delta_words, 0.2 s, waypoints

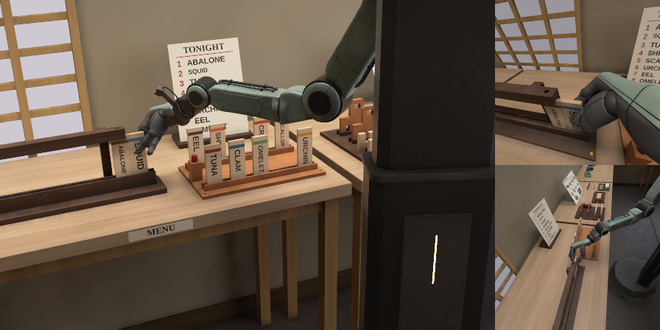R -324 633 1700, -60 78 -18, -31 -1 95, 4, tips 20 44 149, 29 65 150, 6 67 150, -16 59 145. Camera 757, -2 38 92, 100 4 0

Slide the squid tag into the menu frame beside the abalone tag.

R left 18 near 7 tipaway 0 close 4t504520493i498485494m500493496r500500500
